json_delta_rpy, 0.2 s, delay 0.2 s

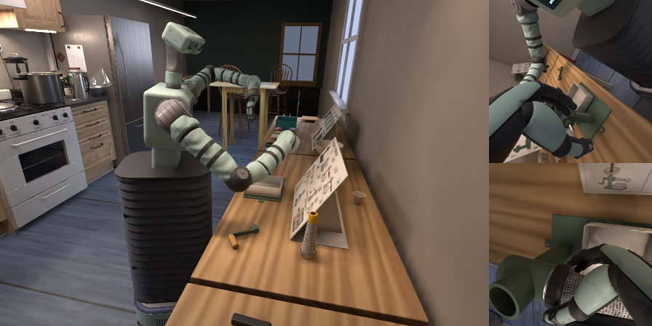R 442 -21 151, -42 89 -17, 23 -8 -97, 65, tips 13 1 105, 21 79 105, 5 79 105. L 404 239 271, 22 -9 -97, 39 92 0, 45, tips 13 -10 104, 20 -68 106, 6 -68 105. Base. Camera 186 -1186 598, 11 92 -37, 99 -12 2

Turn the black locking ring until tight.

{"right": {"position": {"x": -0.8, "y": 0.7, "z": 0.2}, "rotation": {"roll": -7.4, "pitch": -20.6, "yaw": 1.4}, "grip": 0.85}, "left": {"grip": 0.56}}
